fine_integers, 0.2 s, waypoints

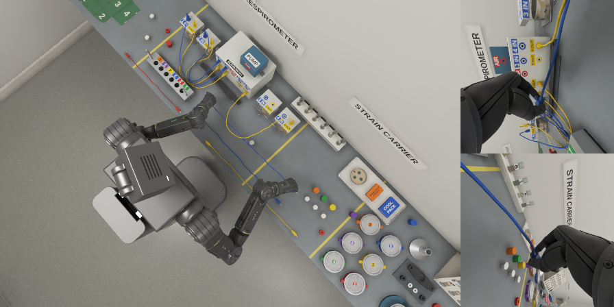R 442 -389 162, 15 -60 -79, 97 -6 23, 2, tips 12 29 105, 13 51 106, 6 37 54, -8 36 48, -19 35 44. L 456 239 113, 22 69 -69, -96 28 -3, 3, tips 13 -30 103, 13 -52 105, 6 -38 53, -8 -35 48, -18 -35 43. Base. Camera 219 -192 1428, 9 10 -99, 73 -68 0
44215,-38879,16189,19017,16588,-3992,237,1209,2937,10461,1286,5139,10579,593,3730,5406,-821,3609,4788,-1853,3502,4383,45575,23936,11295,-14621,19180,5948,264,1274,-2994,10337,1288,-5249,10477,552,-3786,5301,-828,-3550,4752,-1837,-3485,4325,0,0,0

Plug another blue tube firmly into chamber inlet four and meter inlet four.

40692,-37622,17859,20024,16088,-1291,0,1286,4173,10023,1481,3853,10143,492,3830,5332,-824,3574,4805,-1831,3461,4389,41934,24308,11564,-12694,20341,4863,0,1277,-3845,10026,1398,-4316,10204,550,-3794,5303,-836,-3508,4785,-1808,-3491,4351,4,-2,-1
